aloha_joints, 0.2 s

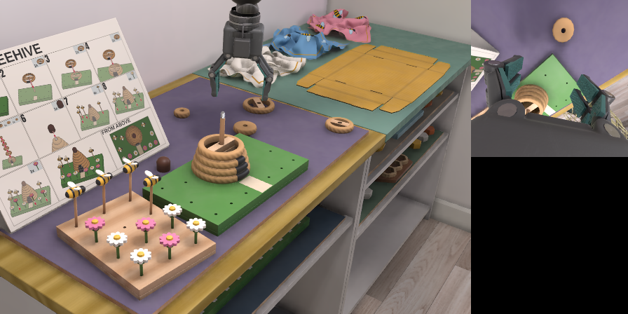R joints 147 35 14 102 -46 -57 -83, 732 -377 909, 0 0 -100, -96 -27 0, 95. Torso joints 495. Camera 350 752 1414, 28 -83 -49, -94 -35 5
[2.558, 0.610, 0.251, 1.781, -0.798, -0.986, -1.449, 0.85, 0.495]

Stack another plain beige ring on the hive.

[2.541, 0.663, 0.215, 1.733, -0.822, -0.993, -1.529, 0.85, 0.495]
